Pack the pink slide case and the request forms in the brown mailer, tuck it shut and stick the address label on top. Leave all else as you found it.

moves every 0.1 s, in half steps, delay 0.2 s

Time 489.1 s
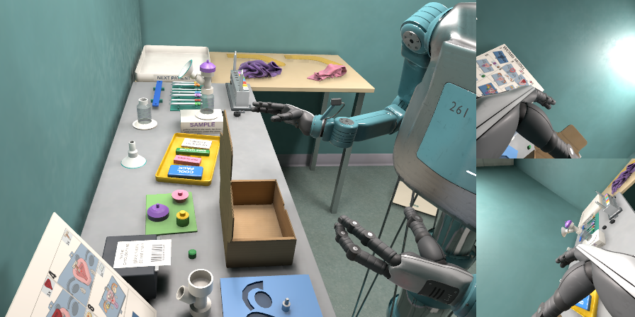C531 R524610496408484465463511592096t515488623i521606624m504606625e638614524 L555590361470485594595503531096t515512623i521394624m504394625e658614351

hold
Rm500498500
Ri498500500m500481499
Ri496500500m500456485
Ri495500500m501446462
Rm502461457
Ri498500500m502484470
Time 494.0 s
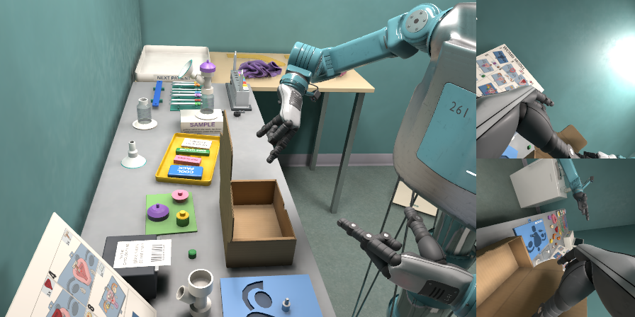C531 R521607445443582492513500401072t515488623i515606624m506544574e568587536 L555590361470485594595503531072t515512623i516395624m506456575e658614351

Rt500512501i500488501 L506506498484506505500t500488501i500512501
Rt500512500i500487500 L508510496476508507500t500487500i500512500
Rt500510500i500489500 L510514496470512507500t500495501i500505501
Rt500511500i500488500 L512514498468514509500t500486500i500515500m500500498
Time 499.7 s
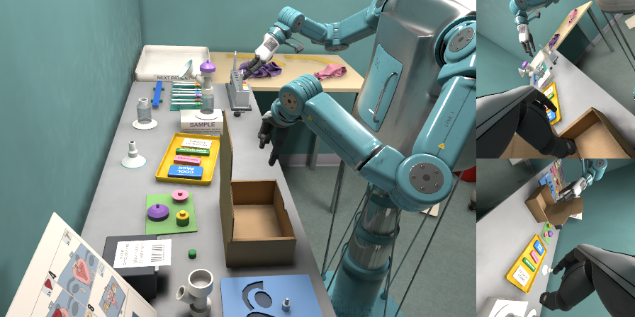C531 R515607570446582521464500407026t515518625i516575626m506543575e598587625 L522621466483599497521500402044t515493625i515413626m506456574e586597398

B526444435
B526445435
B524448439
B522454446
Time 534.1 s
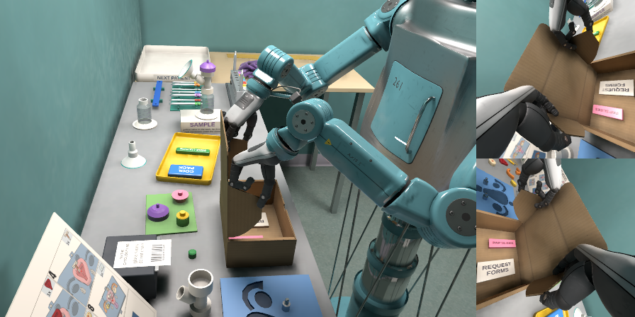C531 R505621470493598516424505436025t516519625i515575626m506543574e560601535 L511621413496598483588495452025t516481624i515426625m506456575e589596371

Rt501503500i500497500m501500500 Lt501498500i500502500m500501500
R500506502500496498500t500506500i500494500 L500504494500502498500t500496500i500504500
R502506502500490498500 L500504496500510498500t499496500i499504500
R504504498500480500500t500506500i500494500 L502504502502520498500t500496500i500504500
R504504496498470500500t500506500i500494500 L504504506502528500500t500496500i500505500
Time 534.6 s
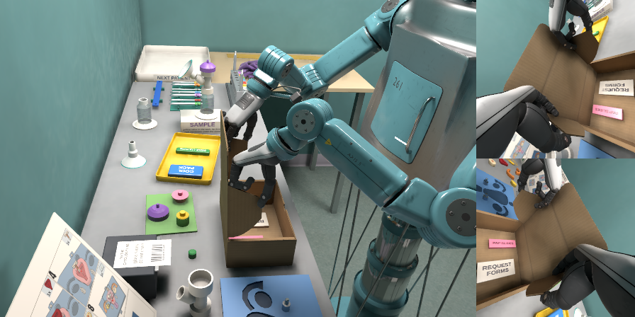C531 R505621470493599515424505435022t515521625i515572626m506544574e560602535 L511621413496598483587495451024t516481624i516427625m506456575e590596371

R506502492498464500500t500506500i500494500 L504502508502534502500i500505500
R508500492498464500500t501507500i500494500 L506500510502536502500t501496500i500505500
R508498492496464502500t501501500i500494500 L506500510504538502500t501501500i500505500
R508498492496464502500t501500499i500494500 L504500508504538502500t501501500i500505500
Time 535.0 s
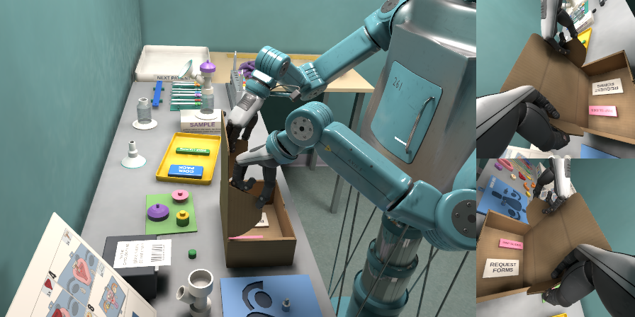C531 R506622469490599513438504421013t514526625i515565626m507543574e560601539 L512622414492599485577496436018t514478624i515433625m506457574e590595369

R508500492496462500500i501494500 L504498508502536502500i500505500
R506500492498462500500i501493499 L506500508502536502500i501505500
R506498494498464502500i501493500 L506500510502536500500i501505500
R508498494496464502500t502507499i501497499 L506500508502536500500i501505500
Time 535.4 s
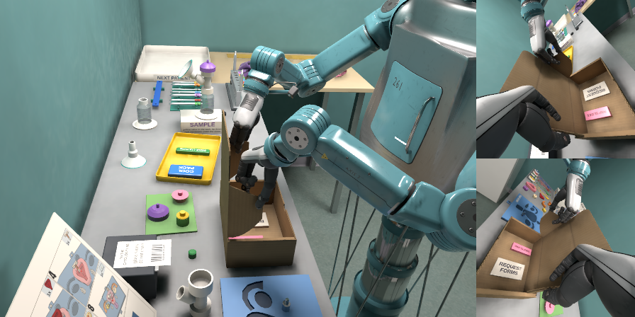C531 R508622467486599508462502408011t514525625i516557626m507543574e559600542 L513621416487599490556499417017t514480624i515439626m506457574e590594367

R508500494496464500500t502511498i501495498m500500497 L506500510502536502500i500505500
R506500494498466500500t502514497i501493496 L504500508502534502500i500506500
R506498494498474502500i501494497m500500497 L502500506502526502500t501496500i500502499
R504498494498484502500t501508498m500500497 L502500504500518500500t501492499i501504498m500500499
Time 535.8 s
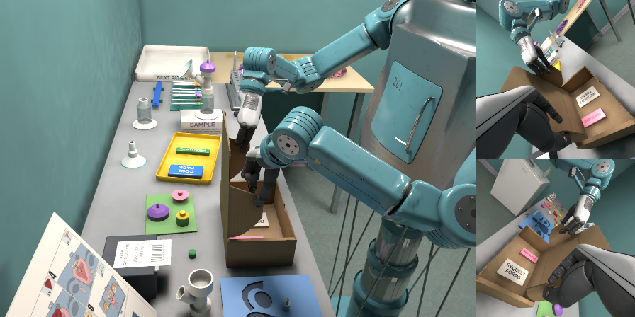C531 R509621466483599501488499401004t515528624i517550624m507543573e558598543 L514621418484599495532501405015t515481624i516445626m506457574e589592367

R502500498500492500500t500505499i500498500m500500497 L502500504500508500500t501488498i501507497m500500497
Rm500500497 Lt501488498i501507497
Rt500506498i500497499m500500497 Lt500489498i501506498m500500497
Rt501507499i501496499m500500497 L500500500500500500500m500500497
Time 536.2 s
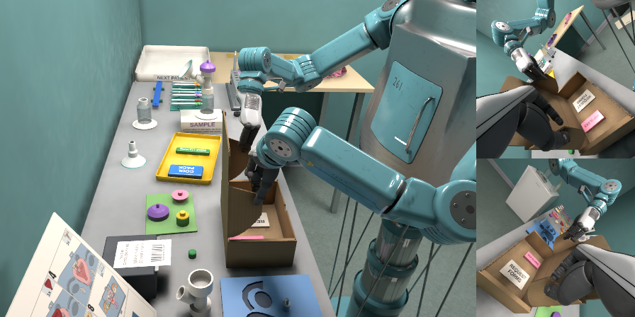C531 R510621465482598498501498400000t516533623i517548623m507544569e557596543 L515621419483598498519501402007t516476624i517451624m506457573e587591368

Rm500500497 Lt500494499i500503500m500500497
Rt501508498i501495498m500500497 Lt501493499i501504499m500500497
Rt500509498i501494498m500501498 Li501505498m500500497
Lt501492498i501505498m500500497
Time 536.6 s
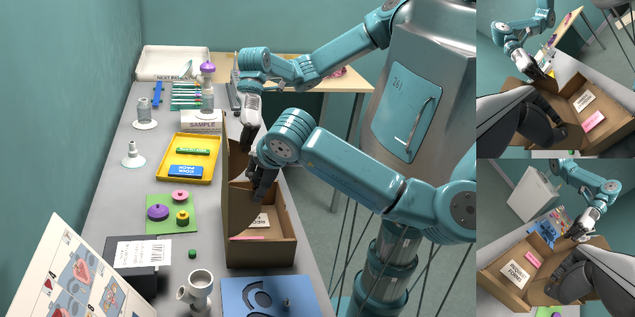C531 R510621465483598498502498400000t516533624i518547624m507544565e557596543 L515621419483598498519502402000t516470623i518455623m506457569e587591368

Ri501493498m500501499 Lm500500497
Rt500510497
Lt500492498i501506498m500499498
hold
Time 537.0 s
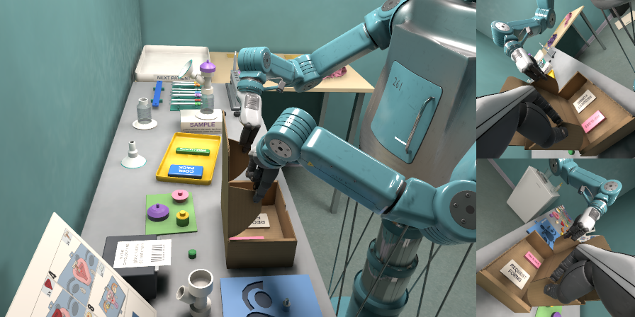C531 R510621465483598498502498400000t516533624i518547624m507545563e557596543 L515621419483598498519502402000t516470624i518456623m506457565e587591368

Lm500499499
R506504500500502504500 L508504500500502506500t501489498i501508497m500499499
R514510500498502512500 L516510499498502512500
R526518499499502522500 L528518501499502520500
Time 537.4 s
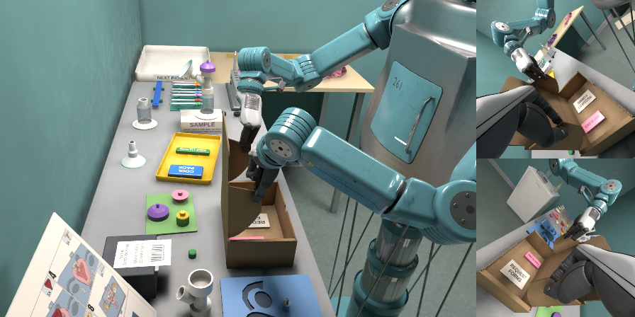C531 R510621465483598498501498400000t515533624i518546624m507545563e557596542 L515621419483598498519502402000t516470624i519456623m506456563e587591368

R536524501499502528500 L536524503497502528500
R538530503497502532500 L538530503497502532500
R536532503497500534500 L538532503497500534500
R534536503497498536500 L534536503497500536500
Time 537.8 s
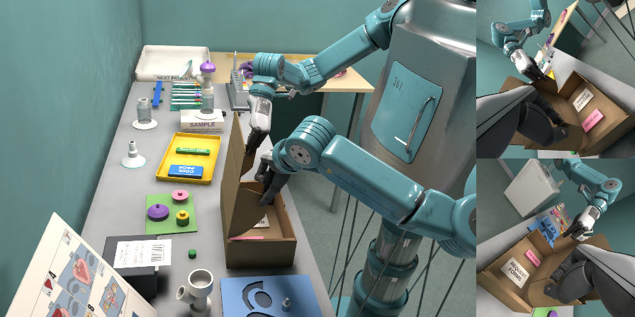C531 R514624465469595498500498400000t515533624i518546624m507545563e562601547 L519624419469595497517503402000t516470624i520458623m506455562e596595364

R532540503497500536500 L532540503497502536500
R530542501497500536500 L530542503497502536500
R528542501497500536500 L528542503497500536500
R524544501497500536500 L524544501497500536500
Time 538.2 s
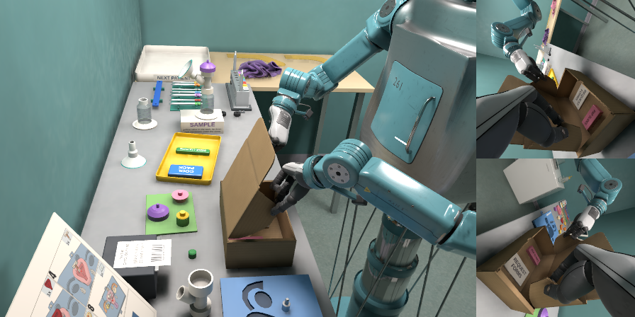C531 R521630466446584496501495400000t515533624i518546624m507545563e574608554 L526631420446584495516504401000t516470624i520457623m506455562e612601359

R520546501497500536500 L520546501497500536500
R518546501497500536500 L518546501497502534500
R516544501497500532500 L514544504497502532500
R510534502499500524500 L510534502499500524500t502488497i499506498
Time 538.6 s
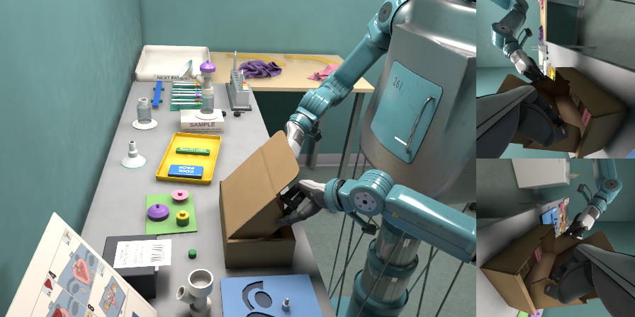C531 R526638466426567494502493400000t515533624i518546624m507545563e589614557 L530639420426567493515506401000t516470624i520457623m506455562e627605359

R506524500501500516500 L508522502499500516500
R504512500500500510500 L504512502
R502506500t502511497 L500504500500500502500
hold
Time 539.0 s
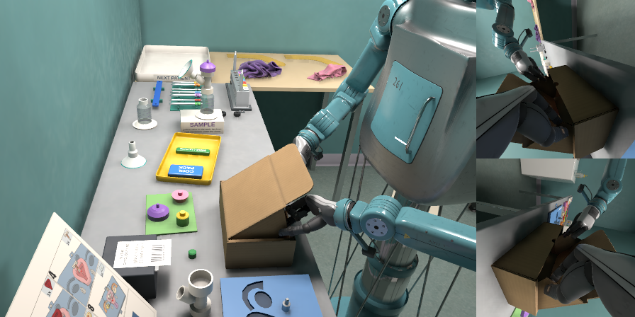C531 R528645466415552493504493400000t515533624i518546624m507545563e601617556 L533645420415552493513507401000t516469624i518456623m506455562e634607361

hold
Rt501508498i500496498
Rt500503499i500499499
Rt500499500i500501500
Ri500502501
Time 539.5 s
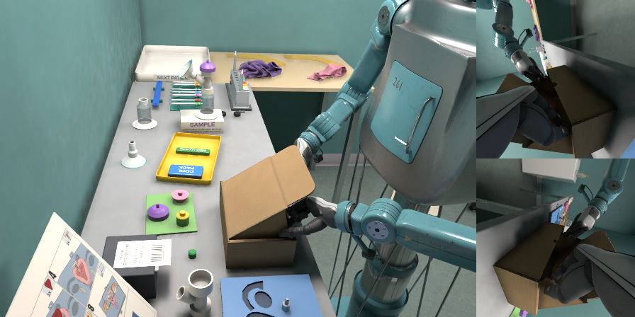C531 R528645466414550493504493400000t515532624i518546624m507545563e603618556 L533646420414551493513507401000t516469624i518456623m506455562e635607362

Rt501500500i500504502
Rt501499500i500505502
Rt501496499i499508501m500500502
Rt500490499i498513500m500499506
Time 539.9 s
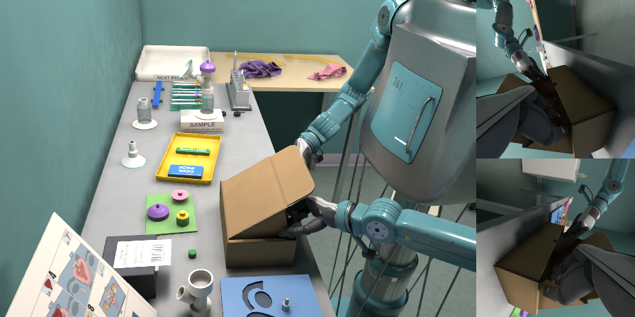C531 R528645466414551493504493400001t515529625i518546624m507545563e603618556 L533646420414551493513508401000t516469624i518456623m506455562e635607362

Rt501485499i498521501m500498507 L500502502
Rt501480499i499519501
Rt501483500i499523501m500499504
Rt500485500i499521500m499501504
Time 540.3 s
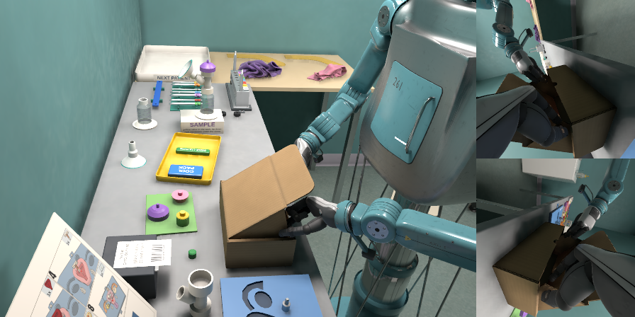C531 R528645466414551493504493400018t515519624i516560625m507544568e603618556 L533646420414551493513508401000t516469624i518456623m506455562e635607362

Rt499486500i499520499
Rt500485499i500518499m500501502
Rt500490499i500514499m500500501
Ri500510499
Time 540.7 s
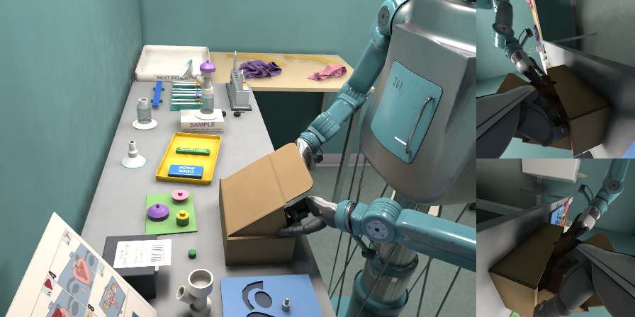C531 R528645466414551493504493400053t515498624i515588626m506544573e603618556 L533646420414551493513508401000t515468624i518455623m506455562e635608362

Ri500507499
hold
hold
hold
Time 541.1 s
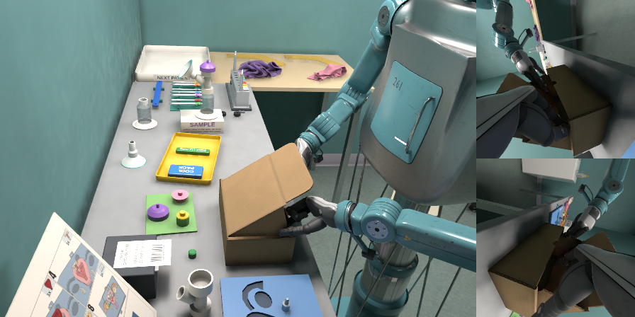C531 R528645466414551493504493400071t515488623i515604624m506544574e603618556 L533646420414551493513507401000t515468624i518455623m506455562e635608362

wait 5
R506496500 Lt504490498
R516490501
R528482505
R536476513498502498500
R531478533496506494500
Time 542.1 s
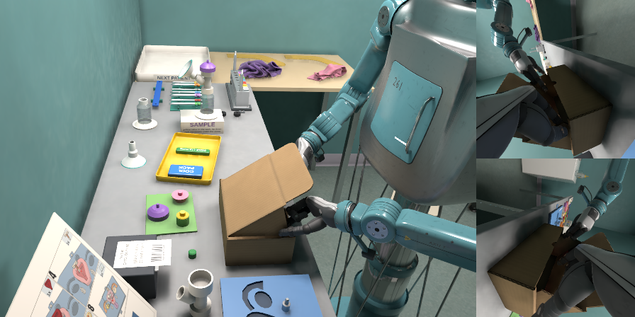C531 R529644466414551493504493400071t515488623i515604624m506544574e604618556 L533646420414551493513507401000t515468624i518455623m506455562e635608362

R520480553494510490500e535484537
R504484568492516486500
R494486572491520482500
R486486557489524480500
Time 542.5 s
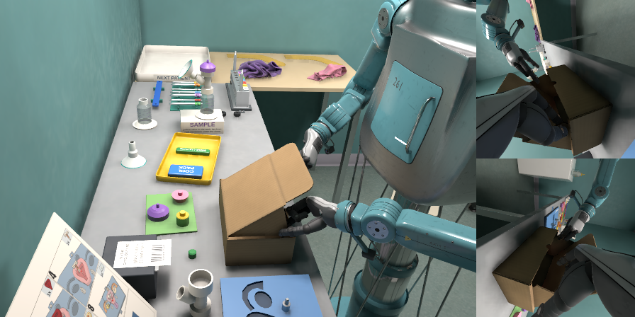C531 R536640473416554495499490401071t515488623i515604624m506544574e610616562 L533646420414551493513507401000t515468624i518455623m506455562e635607362

R481486537487526478500
R481486523487528476500
R479486519487528476500
R479484517485528478500
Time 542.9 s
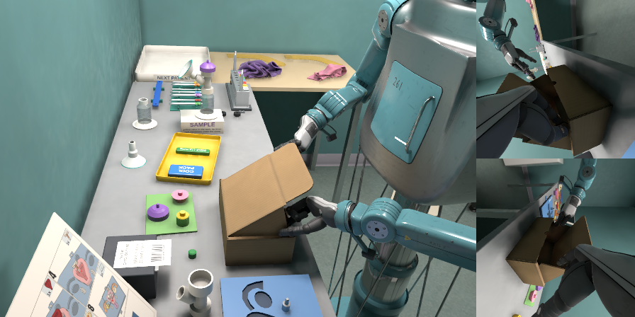C531 R534637485425566503481483403071t515488623i515604624m506544574e613613567 L533646420414551493513507401000t515468624i518455623m506455562e635607362

R477484517485528478500
R478486515487528476500
R478486515487526476500 Lt504492498i502510496
R478486511487526476500
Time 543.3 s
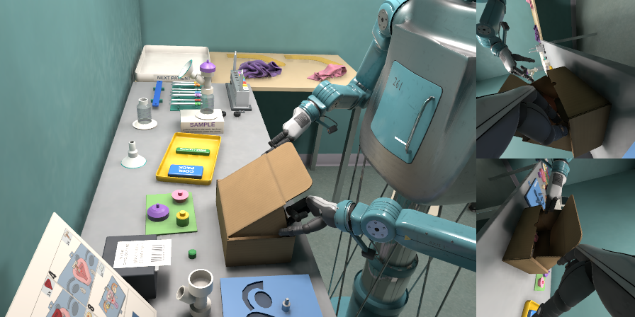C531 R530635489438578510459479411071t515488623i515604624m506544574e612616561 L533646421414551493513507401000t516467624i518454624m506455562e635608362

R476484507487528476500
R476484503487528476500
R478484499485526476500
R478484497485528478500
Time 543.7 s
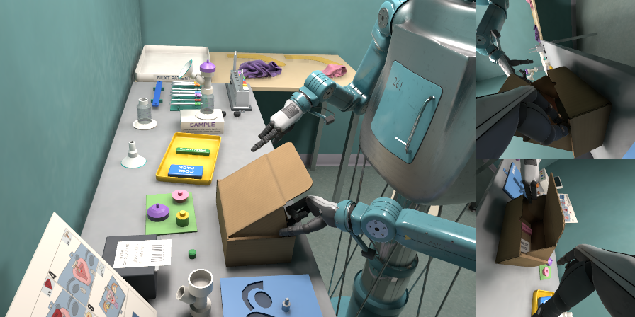C531 R525632492457590512437480425071t515488623i515604624m506544574e605620551 L533646421414551493513508401000t517468625i520455624m506455562e635608362

R476484495487528478500
R476484495487526476500
R476484497487526476500e451496466 Lt503491497i499510495
R478484497487528476500e447490480
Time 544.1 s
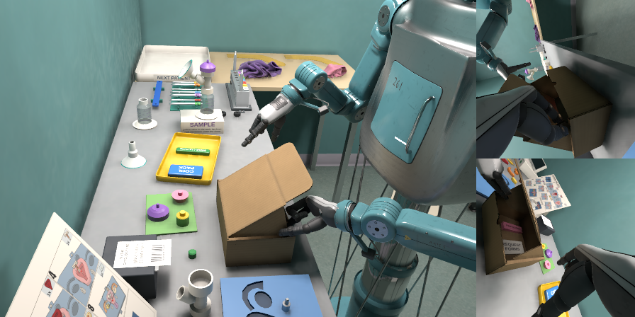C531 R522629491473596510422484439071t515488623i515604624m506544574e600621543 L533646420414551493513508401000t517468625i520455624m506455562e635608362

R478486497487528476500e446484488
R478486497485526476500e448484490
R476488495487526478500e450482492
R478490489487526478500e448478496
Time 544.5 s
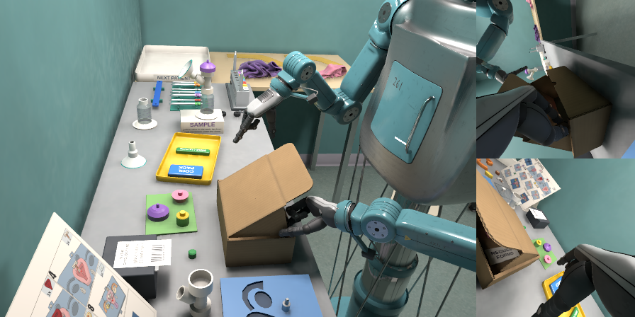C531 R518626490492600504410494457071t515488623i515604624m506544574e589619537 L533646420414551493513507401000t517468624i520455623m506455562e635607362

R477492483487526476500e450476498
R477496481485528476500e456478489
R477498477485528476500e460478487
R479500473485526476500e460476493
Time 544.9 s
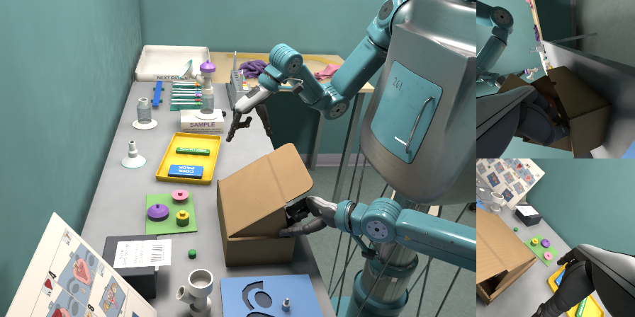C531 R513624488509599494403507476071t515488623i515604624m506544574e578615536 L533646420414551493513507401000t517468624i520455623m506455562e635608362

R479498475487526478500e458472497
R479500477487528478500e464474493
R479500475485528478500e468476487
R481504467485526476500e470476487
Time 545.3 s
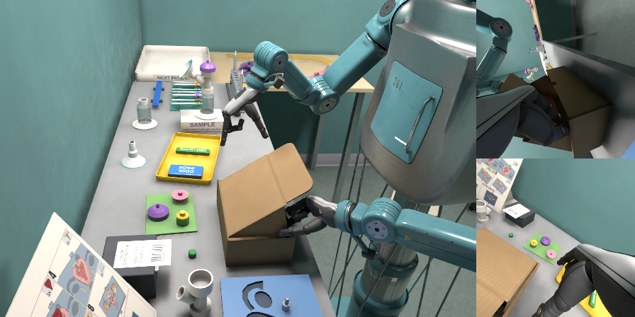C531 R509623482523595481403522494071t515488623i515604624m506544574e569609534 L533646420414551493513507401000t517468624i520455623m506455562e635608362

R481508461485526476500e470474487
R482516447485526478500e471474481
R486524434487528478500e473476475
R490530426487526478500e473474471
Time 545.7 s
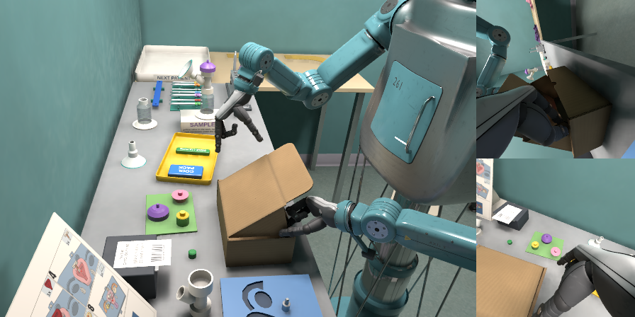C531 R506624475534588466408539510071t515488623i515604624m506544574e562604531 L533646420414551493513507401000t517468624i520455623m506455562e635607362

R489534422485526478500e473472471
R491542420487524478500e481476461
R493548420489520480500e492484442
R499550424492516486500e502492438
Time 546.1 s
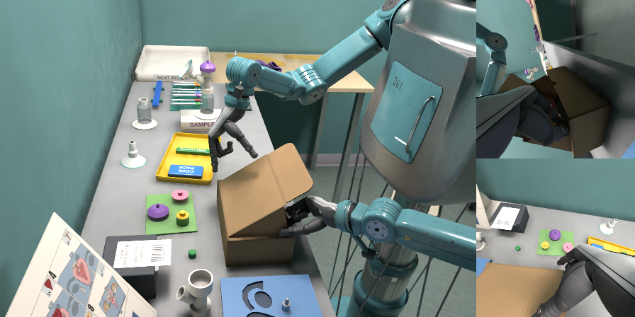C531 R503630459540578451419555522071t515488623i515604624m506544574e556598525 L533646420414551493513507401000t517468624i520455623m506455562e635607362

R504548436494512490500
R513538458498506500500
R517526479500500506500
R516516493502496508500
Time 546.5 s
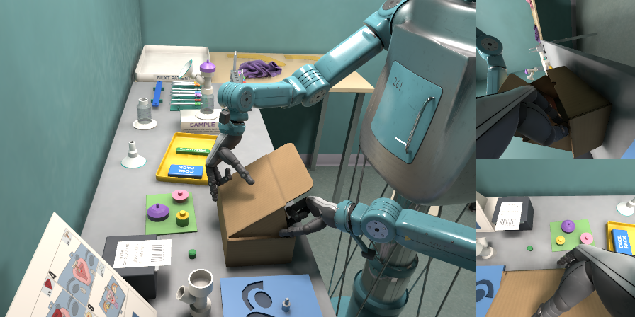C531 R503640443542569441430566527071t515488623i515604624m506544574e556595513 L533646420414551493513507401000t517468624i520455623m506455562e635608362

R512510500502496508500
hold
hold
hold
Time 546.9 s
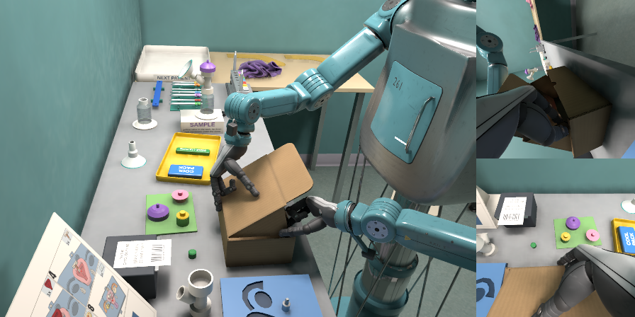C531 R506644440539572443426562527071t515488623i515604624m506544574e558598512 L533646420414551493513507401000t517468624i520455623m506455562e635608362

Ri500502499
hold
Ri500503499
Rt499501500
Ri500504499
Rt498501500i500501500
Ri500499500 Lt503494498i500506497
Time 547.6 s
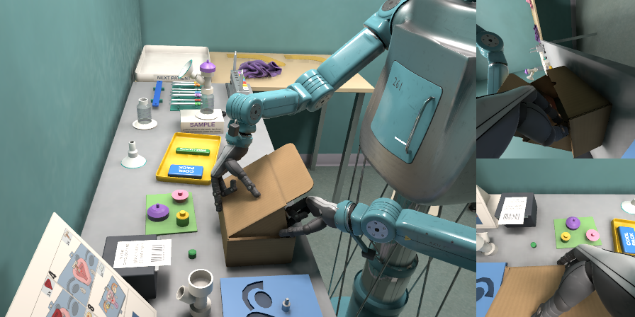C531 R506644440539572443426562527072t516488623i515606624m506544574e559599513 L533646420414551493513507401000t517468624i520455623m506455562e635608362

Lt501499500i500501500
Lt500501500i500499500
Lt500501500i500499500
Lt500502500i500498500
